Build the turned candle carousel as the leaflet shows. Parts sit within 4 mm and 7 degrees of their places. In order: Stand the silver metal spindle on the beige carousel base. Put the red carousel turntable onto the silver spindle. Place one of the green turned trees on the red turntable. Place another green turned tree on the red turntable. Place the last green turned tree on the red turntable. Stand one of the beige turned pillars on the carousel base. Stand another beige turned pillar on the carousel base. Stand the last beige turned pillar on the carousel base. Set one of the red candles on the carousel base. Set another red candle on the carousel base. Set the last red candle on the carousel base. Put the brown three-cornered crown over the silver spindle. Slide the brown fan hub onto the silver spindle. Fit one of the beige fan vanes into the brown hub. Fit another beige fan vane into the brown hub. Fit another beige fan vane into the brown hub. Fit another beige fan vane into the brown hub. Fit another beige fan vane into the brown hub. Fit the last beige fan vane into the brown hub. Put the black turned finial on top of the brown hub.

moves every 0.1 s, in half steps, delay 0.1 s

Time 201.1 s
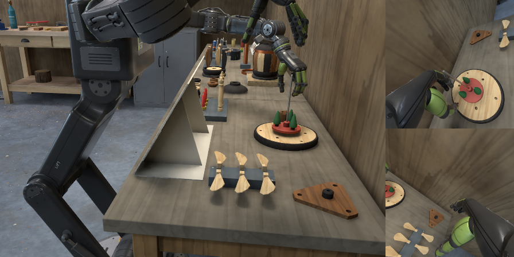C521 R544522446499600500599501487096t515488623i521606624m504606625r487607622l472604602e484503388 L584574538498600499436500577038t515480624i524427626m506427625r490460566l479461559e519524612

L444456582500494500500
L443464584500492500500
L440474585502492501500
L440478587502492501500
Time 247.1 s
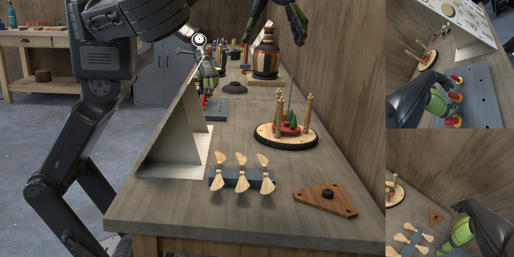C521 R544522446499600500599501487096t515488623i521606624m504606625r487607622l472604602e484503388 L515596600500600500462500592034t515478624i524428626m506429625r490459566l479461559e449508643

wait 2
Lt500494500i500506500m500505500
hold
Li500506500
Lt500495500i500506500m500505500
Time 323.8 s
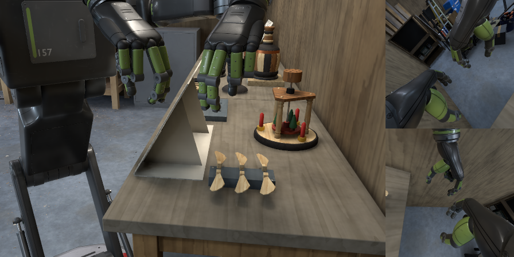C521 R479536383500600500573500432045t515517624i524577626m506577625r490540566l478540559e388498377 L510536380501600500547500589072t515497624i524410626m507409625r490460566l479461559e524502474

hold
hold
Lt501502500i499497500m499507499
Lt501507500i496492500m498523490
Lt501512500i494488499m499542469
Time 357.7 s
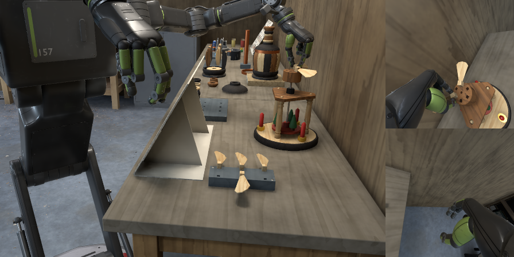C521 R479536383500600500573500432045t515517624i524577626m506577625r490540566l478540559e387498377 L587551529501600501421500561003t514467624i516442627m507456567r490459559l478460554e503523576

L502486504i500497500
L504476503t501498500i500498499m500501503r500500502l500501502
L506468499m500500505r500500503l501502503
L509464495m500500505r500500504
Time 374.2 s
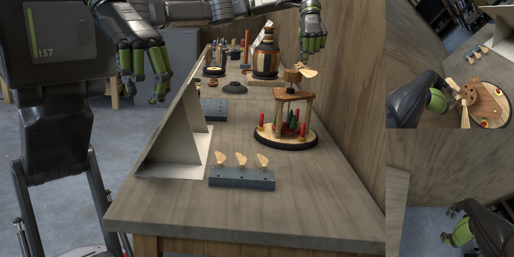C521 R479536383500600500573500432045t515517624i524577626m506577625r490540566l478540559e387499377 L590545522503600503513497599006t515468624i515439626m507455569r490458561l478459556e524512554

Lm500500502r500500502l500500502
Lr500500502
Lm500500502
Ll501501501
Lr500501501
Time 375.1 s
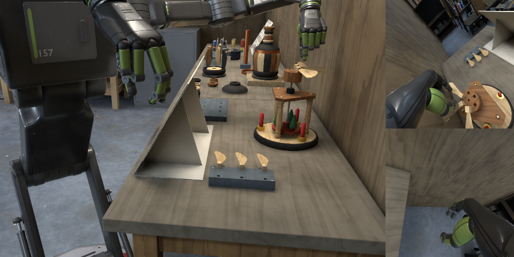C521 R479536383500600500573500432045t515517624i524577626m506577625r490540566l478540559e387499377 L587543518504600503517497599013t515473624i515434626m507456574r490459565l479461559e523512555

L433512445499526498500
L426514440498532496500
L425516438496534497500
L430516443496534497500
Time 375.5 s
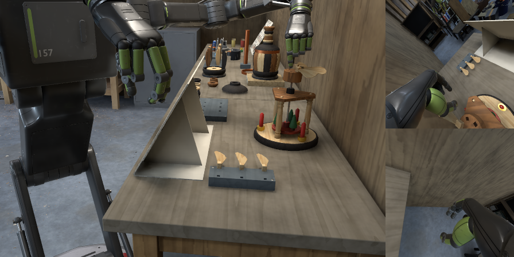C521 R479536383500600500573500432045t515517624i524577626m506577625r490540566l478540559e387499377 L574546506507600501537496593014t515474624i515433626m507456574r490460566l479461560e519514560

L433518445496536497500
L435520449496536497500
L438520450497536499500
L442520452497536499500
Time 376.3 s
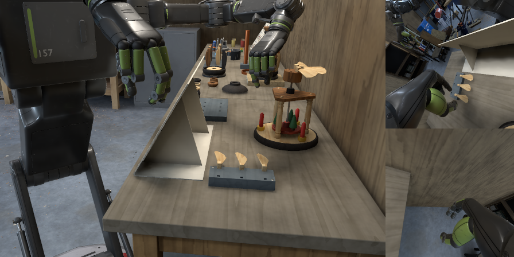C521 R479536383500600500573500432045t515517624i524577626m506577625r490540566l478540559e387499377 L548556483508599493579498561014t515474624i515433626m507456574r490460566l479461560e521514558

L446530456495536498500
L446532456495534498500
L446536456496534500500
Re501500502 L446540456496534500500e522494456
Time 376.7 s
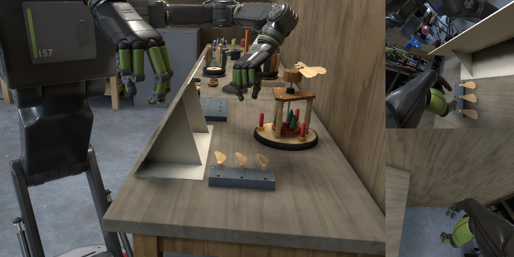C521 R479536383500600500573500432045t515517624i524577626m506577625r490540566l478540559e387498377 L536563472507599488592499539014t515474624i515433626m507456574r490460566l479461560e525513552

L447546458496536500500
L450550459496536500500
L451564461496534500500
L457572462496532500500
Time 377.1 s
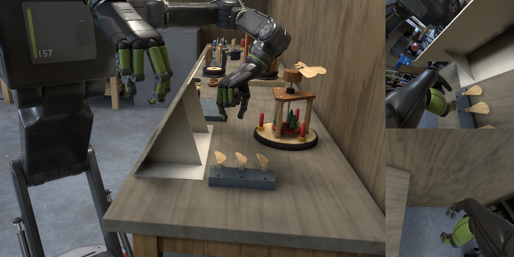C521 R479536383500600500573500432045t515517624i524577626m506577625r490540566l478540559e387498377 L526575463502599484599500512014t515474624i515433626m507456574r490460566l479461560e530512542

L464574472497530499500
L476568481497524499500
L486556492496518500500
L492542498498512501500
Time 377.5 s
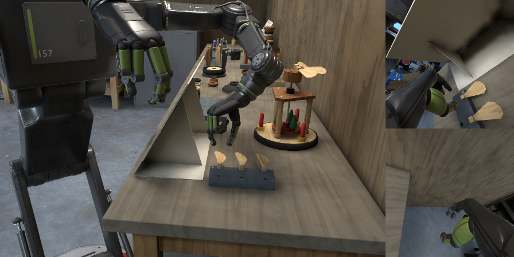C521 R479536383500600500573500432045t515517624i524577626m506577625r490540566l478540559e387498377 L519591457499598482600500492014t515474624i515433626m507456574r490460566l479461560e533516529

L496526500500508500500
hold
hold
hold
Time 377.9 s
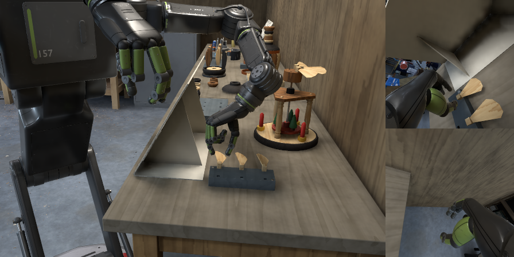C521 R479536383500600500573500432045t515517624i524577626m506577625r490540566l478540559e387498377 L519596457497598482599500487014t515474624i515433626m507456574r490460566l479461560e534518526

hold
L497498499
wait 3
L497512504
L498528505497500499500
L499530503
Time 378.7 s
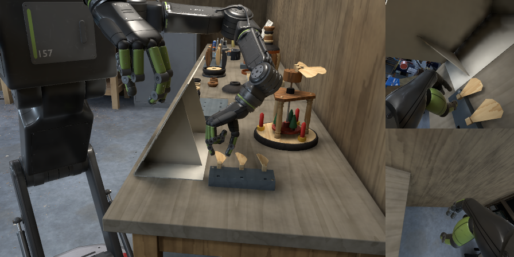C521 R479536383500600500573500432045t515517624i524577626m506577625r490540566l478540559e387498377 L519597457497598482599500487014t515474624i515433626m507456574r490460566l479461560e534519526

L498524501
L497516499
L496512502
L498506501
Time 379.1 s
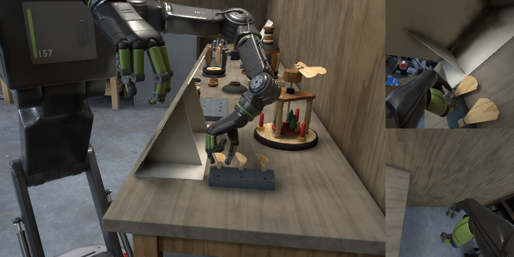C521 R479536383500600500573500432045t515517624i524577626m506577625r490540566l478540559e387498377 L519603457498598481599500487014t515474624i515433626m507456574r490460566l479461560e534521524

hold
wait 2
Lt500495500i500507500
hold
Lt500495500i501507500
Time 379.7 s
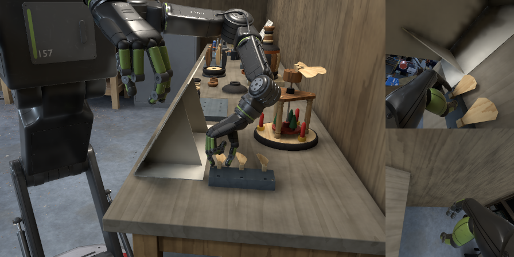C521 R479536383500600500573500432045t515517624i524577626m506577625r490540566l478540559e387498377 L519604457498598480599500487013t515473624i515434626m507456574r490460566l479461560e534521524

Lt500496500i501507499
Lt500496500i501507500
Lt500496500i500502499
Lt500496500i500501499
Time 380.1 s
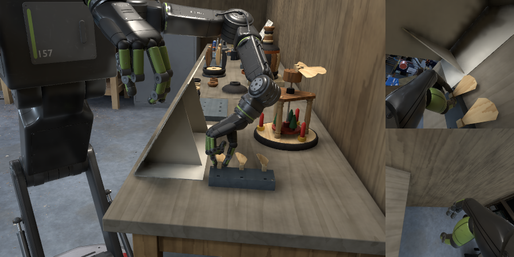C521 R479536383500600500573500432045t515517624i524577626m506577625r490540566l478540559e387498377 L519604457498598481599500487003t515467624i516441626m507456574r490460566l479461560e534521524

Lt500499500i501506499
Lt501496499i502511498m500500499r500500499l500499498
Lt500496498i502512497m500500497r500500497l500500497
L498494501
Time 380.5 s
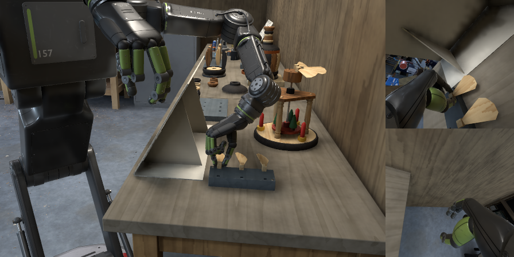C521 R479536383500600500573500432045t515517624i524577626m506577625r490540566l478540559e388498377 L519604457497598481599500487001t515465625i516442627m507456574r490460566l479461559e534521524

L500486500t500495498i501509497m500500497r500500497l500500497e502490495
L500478500m500500497r500500497
L499468498m500500497l501499498
L498466501m500500497r500499498l501499498
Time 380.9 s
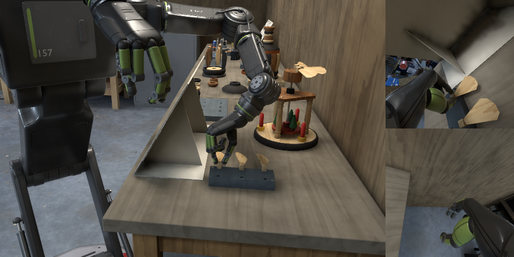C521 R479536383500600500573500432045t515517624i524577626m506577625r490540566l478540559e388498377 L519602457497598481599500487000t515464624i516443626m507456570r490460562l478461556e534520524

L496464502
L498472501m500500498r500499499l500499499
Lt500500501i500500501m499500507r500500506l500501506
L496496500t500499501
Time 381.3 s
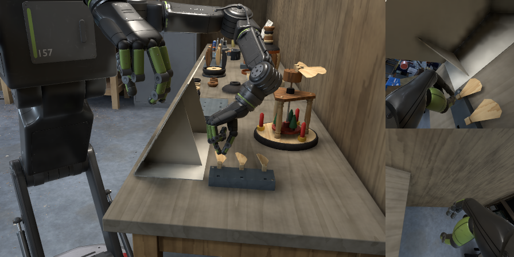C521 R479536383500600500573500432045t515517624i524577626m506577625r490540566l478540559e387498377 L519596457498598480599499487000t515462623i517450624m507456567r490459560l479460554e534518527

hold
Lt500497501m500500502l500500501
Lt500496501
Lt500495500
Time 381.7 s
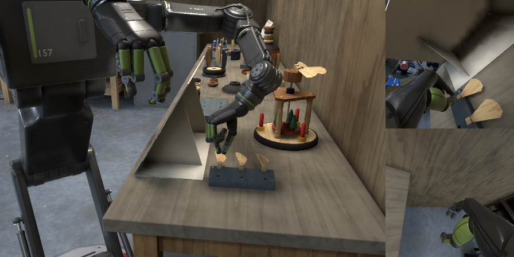C521 R479536383500600500573500432045t515517624i524577626m506577625r490540566l478540559e387498377 L519595457498598480599500487000t515462624i517449626m506456574r490459566l479461560e534518527

Lt501495498i501505498m500500499
Lm500500497r500500497l500500498
Lt501496498i501506498r500500498
Lt500497499i500503499r500500498
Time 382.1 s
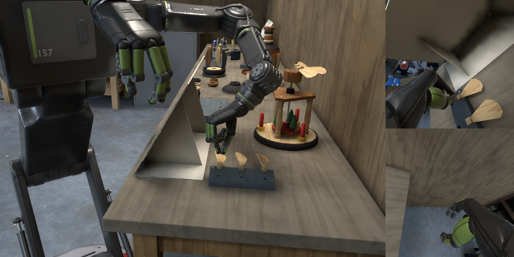C521 R479536383500600500573500432045t515517624i524577626m506577625r490540566l478540559e387498377 L519595457498598481599500487000t515460625i517449625m506456573r490459565l479461559e534518527

Lt500504500i499495501m500500501r500500501l501500500
Lt500511500i498487500m500500502r500500502l501500502
Lt500513500i498481501m500500503
Li499488499l500500501
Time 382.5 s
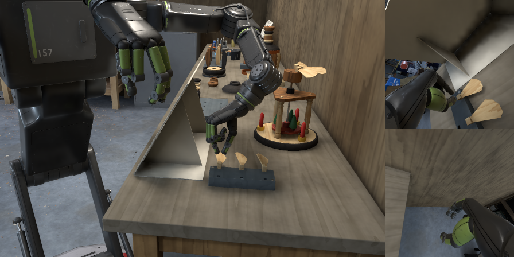C521 R479536383500600500573500432045t515517624i524577626m506577625r490540566l478540559e387498377 L519596457498598481599500487002t515466624i516442626m506456573r490460565l479461559e534518527

hold
hold
hold
hold
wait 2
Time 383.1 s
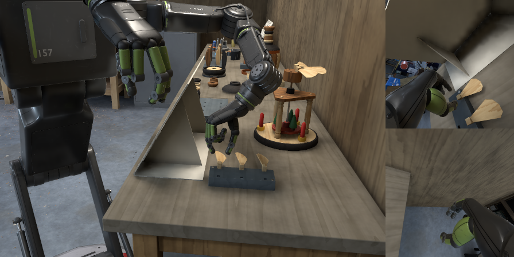C521 R479536383500600500573500432045t515517624i524577626m506577625r490540566l478540559e387498377 L519595457498598481599500487014t515474624i515433625m506456575r490460566l479461559e534518527

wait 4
L498514501
L498530501
L498532501
L498528501
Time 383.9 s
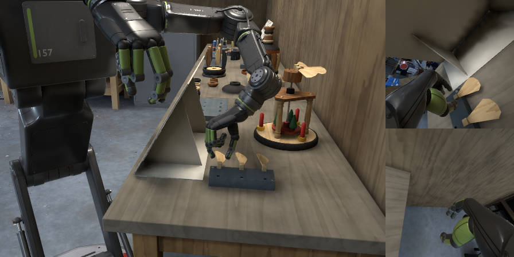C521 R479536383500600500573500432045t515517624i524577626m506577625r490540566l478540559e387498377 L519600457498598481599500487014t515474624i515433625m506456575r490460566l479461559e534519526

L498520501
L498512501
L497504499
hold
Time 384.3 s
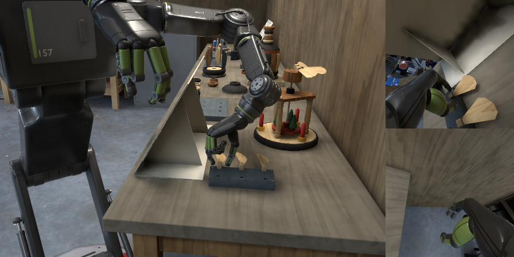C521 R479536383500600500573500432045t515517624i524577626m506577625r490540566l478540559e387498377 L519604457498598481599500487014t515474624i515433625m506456575r490460566l479461559e534521524

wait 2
Lt500495500i500503501
hold
Lt500495500i500504500
Lt500496500i500507500
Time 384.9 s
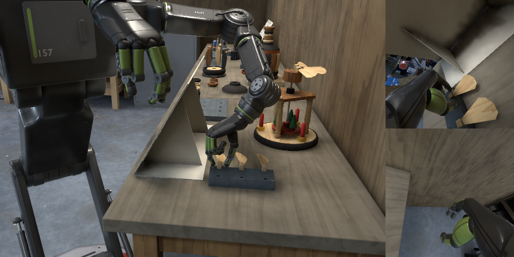C521 R479536383500600500573500432045t515517624i524577626m506577625r490540566l478540559e387498377 L519604457498598480599500487010t515470624i515434626m506456574r490460566l479461559e534521524

Lt500496500
Lt500496500i501506500
Lt500496500i501505500
L498498501t500495500i500502499
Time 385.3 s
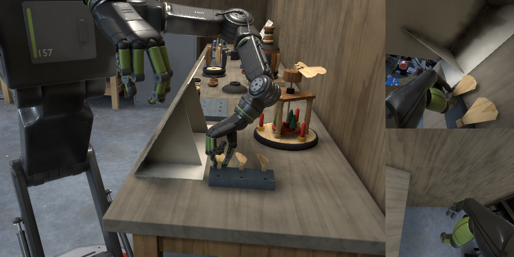C521 R479536383500600500573500432045t515517624i524577626m506577625r490540566l478540559e387498377 L519604457498598480599500487002t515466624i515440626m506456574r490460566l479461559e534521524

Lt500497499i501505498m500500499
Lt500495498i501509497m500500497r500500498l500500498
L498494501r500500497
L498486501i501508498m500500497l501500497
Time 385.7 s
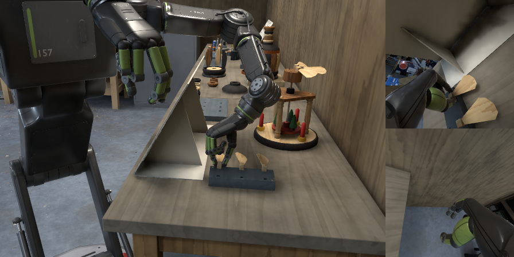C521 R479536383500600500573500432045t515517624i524577626m506577625r490540566l478540559e387498377 L519604457498598480599500487001t515464624i516441626m506456574r490460565l479461559e534521524

L498478501m500500497r500500497
L498470501m500500497r500500497l501499498
L497466499
L497466499t501494498i501506498m500500497r500499498l500499498
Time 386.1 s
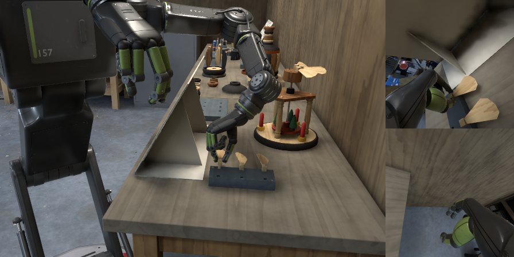C521 R479536383500600500573500432045t515517624i524577626m506577625r490540566l478540559e387498377 L519601457498598480599500487001t515465624i516442626m506456570r490460562l479461556e534520526

L497474499
L496486502
hold
hold
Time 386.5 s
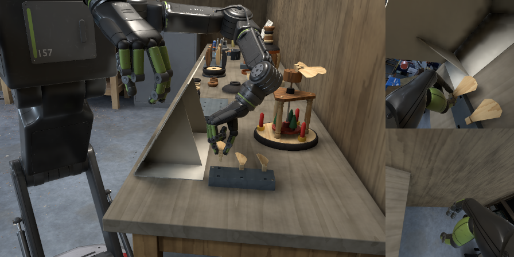C521 R479536383500600500573500432045t515517624i524577626m506577625r490540566l478540559e387498377 L519596457498598480599500487001t515465624i516443626m506456567r490459560l479460554e533518527

hold
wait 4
L498482501502496499500
L500460504502490499500
L506438511500482500500e495474537
